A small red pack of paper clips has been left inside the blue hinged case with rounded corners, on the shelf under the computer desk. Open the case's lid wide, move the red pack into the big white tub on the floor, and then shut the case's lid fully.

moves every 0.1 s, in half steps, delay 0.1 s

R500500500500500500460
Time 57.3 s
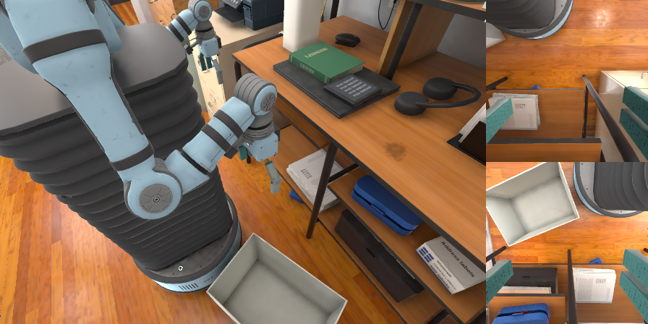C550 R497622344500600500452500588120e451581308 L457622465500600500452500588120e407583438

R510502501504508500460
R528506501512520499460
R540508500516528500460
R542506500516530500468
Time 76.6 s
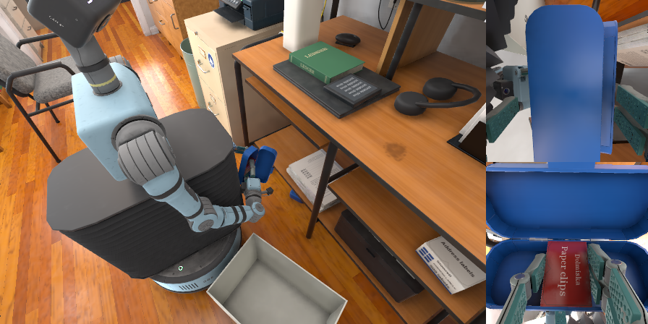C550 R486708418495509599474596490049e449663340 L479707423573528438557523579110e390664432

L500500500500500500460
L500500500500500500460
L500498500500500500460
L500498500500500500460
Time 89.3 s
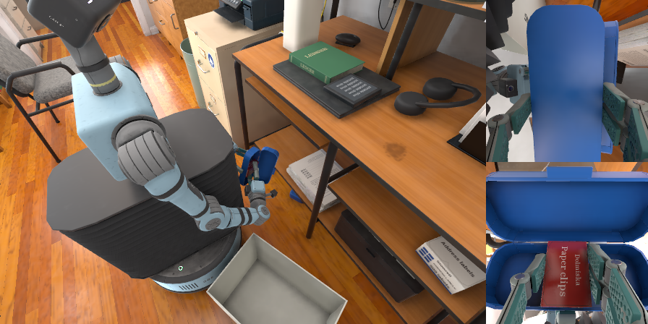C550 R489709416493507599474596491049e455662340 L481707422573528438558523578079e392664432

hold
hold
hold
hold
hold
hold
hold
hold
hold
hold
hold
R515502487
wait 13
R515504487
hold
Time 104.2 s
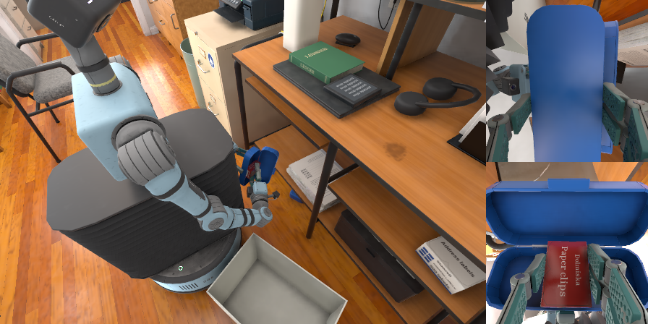C550 R491709414493508599474596491049e457662339 L481707422573528438558523578079e392664432

hold
hold
hold
hold
hold
hold
hold
hold
hold
hold
hold
hold
hold
R515502487
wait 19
R515504487
hold
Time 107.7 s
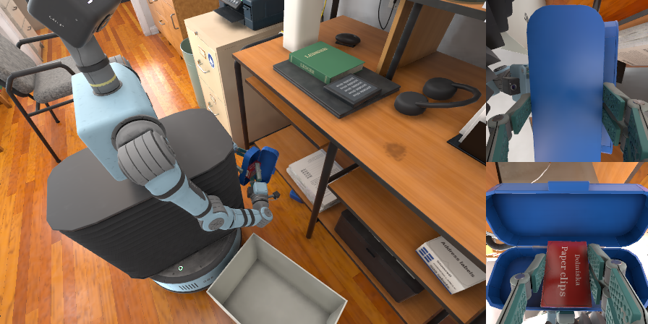C550 R492709414493508599474596491049e458661339 L481707422573528438558523578079e392664432

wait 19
R515502487
hold
hold
L485500511500500500500
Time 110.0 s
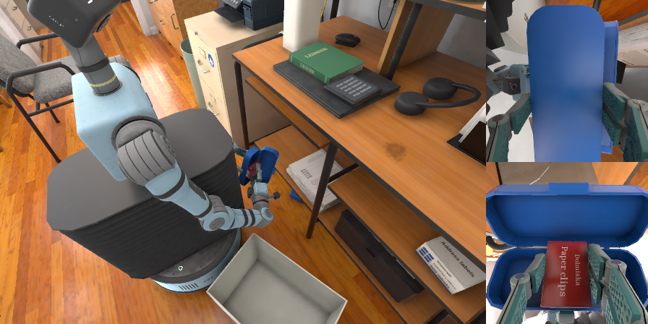C550 R492709413493508599474596491049e458661339 L481707422573528438558523578079e392664432

hold
hold
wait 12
R515502487
hold
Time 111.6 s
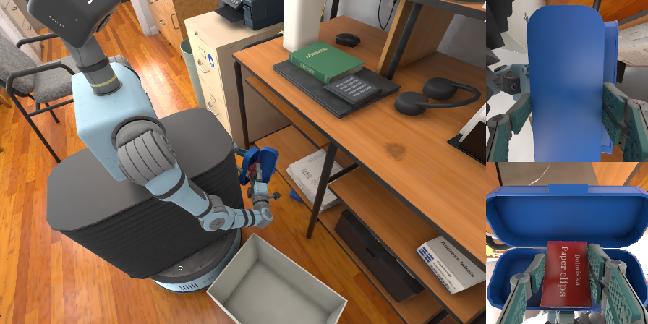C550 R492709413493508599474596491049e458661339 L481707422573527438558523578079e392664432

hold
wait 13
R515502487
hold
hold
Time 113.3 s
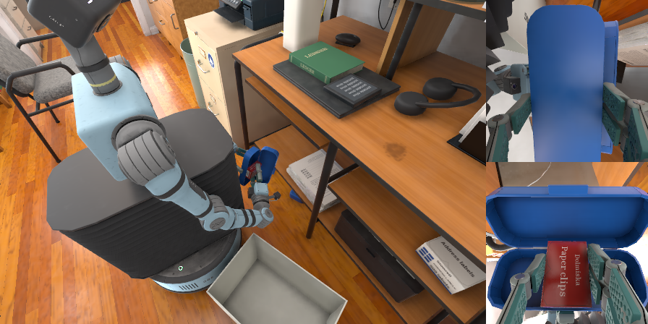C550 R492709413493508599474596491049e458661339 L481707422573527438558523578079e392664432

hold
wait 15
R515502487
hold
hold
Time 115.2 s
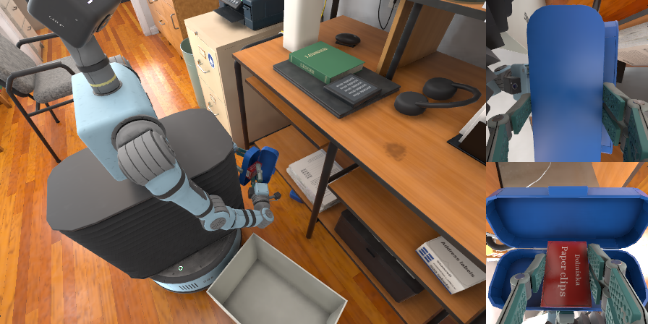C550 R493709413493508599474596491049e459661339 L481707422573527438558523578079e392664432

hold
hold
hold
hold
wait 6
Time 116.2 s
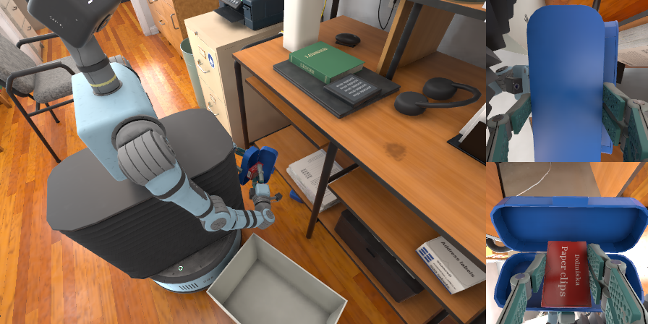C550 R494710411494508599474596490048e459661338 L479707423573528438557523578079e390664432

hold
R500500500
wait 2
R500500456495490492500
R498500412491482487500
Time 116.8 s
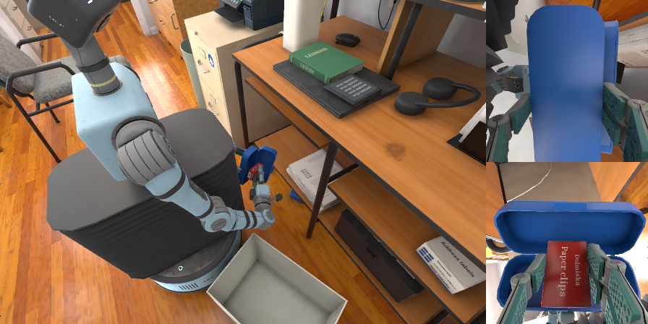C550 R494710410494509599475596490048e459661336 L479707423573528438558523578079e390664433

R496498394489478485500
R494496394489478485500
R492496394487478485500
R492498396487478485500
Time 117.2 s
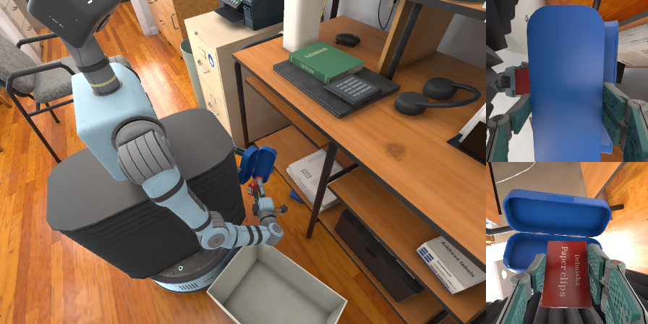C550 R494710390482519596487597478048e459660323 L479707423573528438558523578079e390664433

R492500394485478485500
R494502394481480486500 L500498500
R494506396478482484500 L500490498500500498500
R496512396478482484500 L502484496500500496500
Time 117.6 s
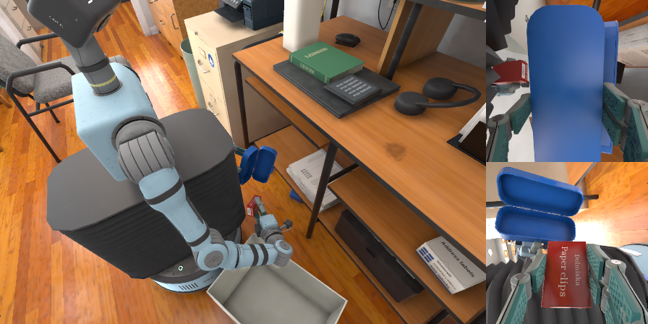C550 R492710367471534589502594465048e460656309 L479707423573528438558523578079e390664433

R496518398476482484500 L501482494497500494500
R497526404472482483500 L501482494497500494500
R495534408470484483500 L502480496497500494500
R494540416470486483500 L502482496497502494500
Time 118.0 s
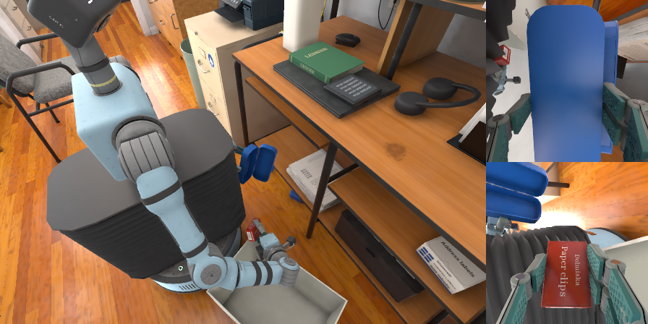C550 R491714345466554577519584450048e461650297 L480703422574525438558522578079e389664431

R493550422470486483500 L502482496497502494500
R493560430470486481500 L502482496
R492568436468488481500 L501482494499500494500
R491572443468490479500 L503482494497500494500
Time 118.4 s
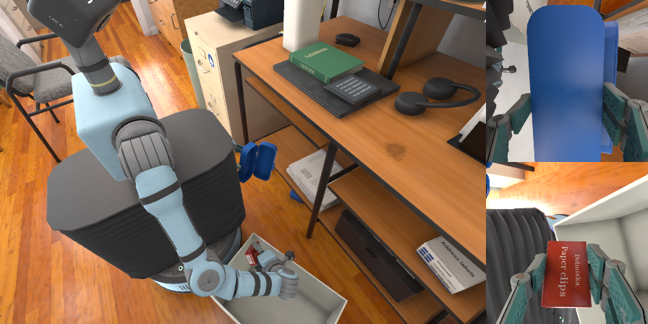C550 R490724329467572561535569437048e460648294 L480699421574522437559521578079e388664431

R491580449468490477500 L504482496497500494500
R492584455470490477500 L502480496497500494500
R490586461470492477500 L500482496497500494500
R489586467469492475500 L502482496497502494500
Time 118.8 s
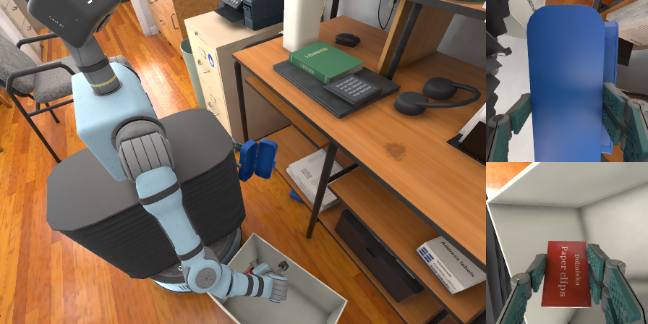C550 R488742318475587542549549427048e457651297 L480695420575518437560520577079e388664429

R487586471469490475500 L502482496
R483582473468488477500 L502482496500500496500
R480576478468488477500 L501482494499500494500
R474570480470486477500 L501482494497502492500
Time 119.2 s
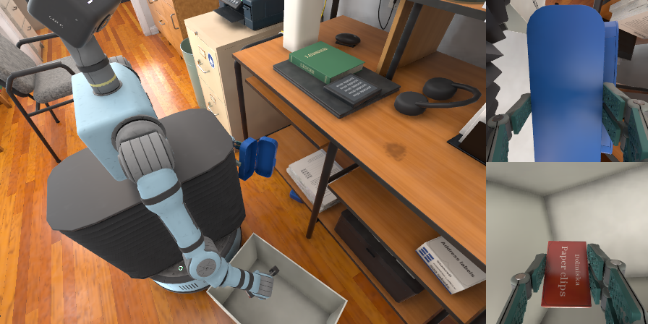C550 R484762311490598519561521424048e455657309 L481691419576515436561518577079e387664428

R468558483472488477500 L502482496497502494500
R464548485472488479500 L502482496497500494500
R477528490481492486500
R492510497 L500496500
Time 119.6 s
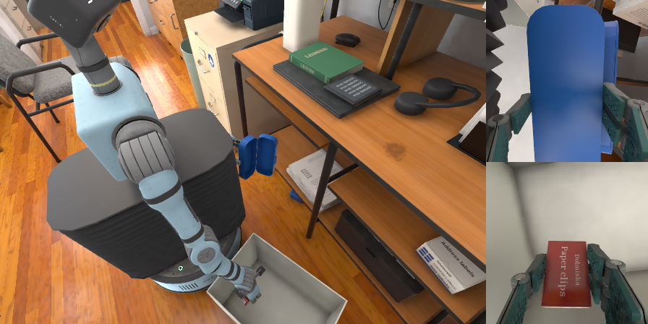C550 R477774308504600500569497428048e453661317 L481688418576511436562517576079e387664427

L500498500
hold
R500502500500500500514
hold
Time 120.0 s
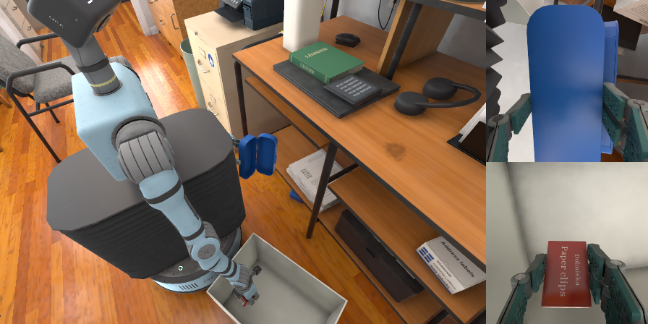C550 R477774307506600498569494428049e454661318 L481687418576511436562517576079e387664427

hold
hold
hold
hold
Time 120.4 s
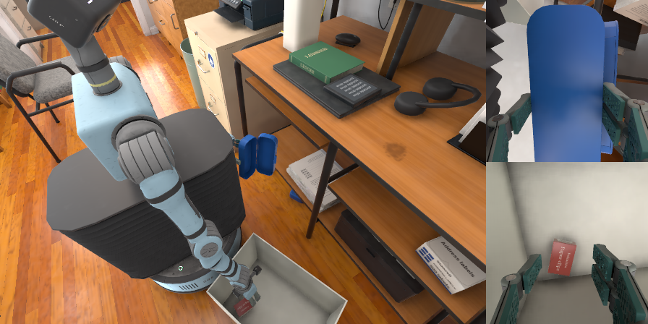C550 R477774308506600498569494428063e455661319 L481687418576511436562517576079e387664427

R516482504511496493500
R531460509523494484500
R534440517528498479500
R532426521530500479500
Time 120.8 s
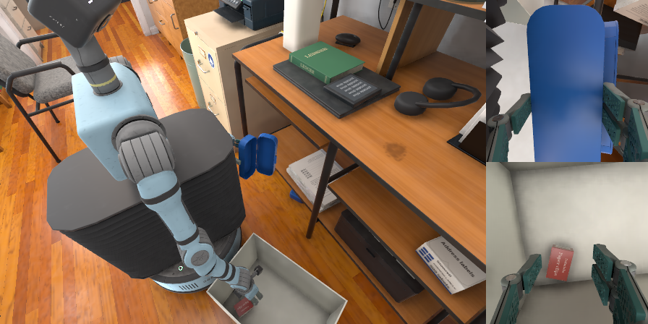C550 R480770308511599505571496429062e447660311 L481687418576511436562517576079e387664428

R529416525530494479500
R523414530528486479500
R519414536526478479500
R516416541522474480500
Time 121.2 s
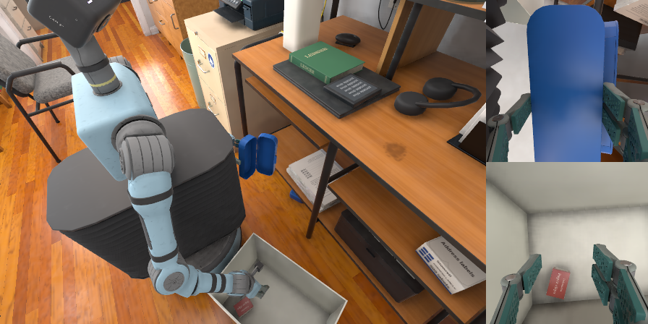C550 R487751314526593527575498433062e434650291 L481687418576511436562517576079e387664428

R517418551522472480500
R518418561522474482500
R521422570525478484500
R523424578527482487500
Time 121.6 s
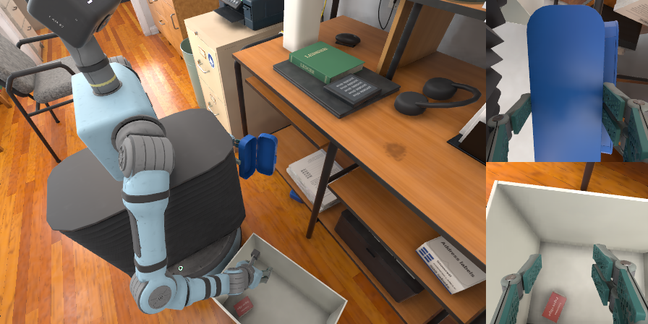C550 R490736323531585542585496447062e432644284 L481687418576511436562517576079e387664427

R528428584527488491500
R530434588530492495500
R534440587530498497500
R537442591530502499500
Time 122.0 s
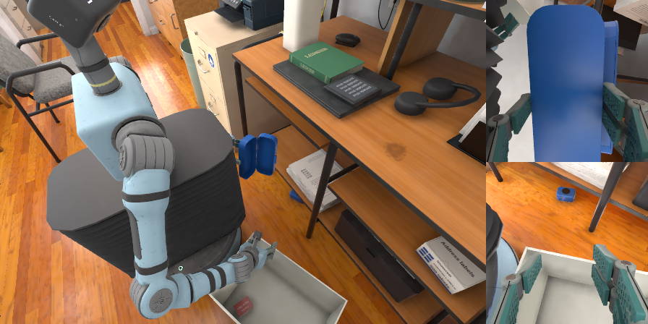C550 R496721340532574560589499454062e435643283 L481687418576511436562517576079e387664427

R535446593530502499500
R533446593530502499500
R529448596530502495500
R525450596527500491500
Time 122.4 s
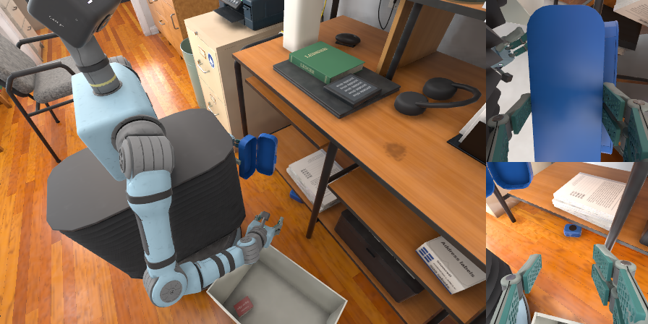C550 R505708362534557575588509453062e437652293 L481687418576511436562517576079e387664427

R519450595525498486500
R513450597522498480500
R505450598522496476500
R499450597522496474500
